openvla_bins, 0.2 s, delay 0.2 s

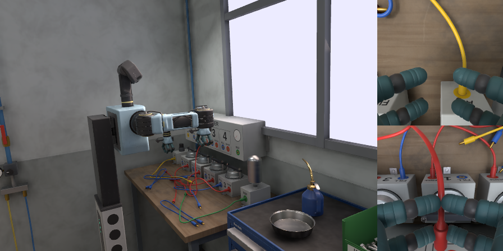R 95 133 1717, 8 98 15, -43 -11 90, 0, tips 18 -7 107, 19 9 107, -19 12 107, -19 -11 107. L -152 213 2184, 8 98 17, -44 -12 89, 23, tips 19 19 109, 19 -20 109, -19 -20 109, -19 20 109. Base. Camera 674, -7 -98 -17

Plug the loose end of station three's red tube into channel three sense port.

128 128 128 128 128 128 0 128 128 128 128 128 128 128 128 128 128 128 128 128 128 128 128 128 128 52 128 128 128 128 128 128 128 128 128 128 128 128 128 128 128
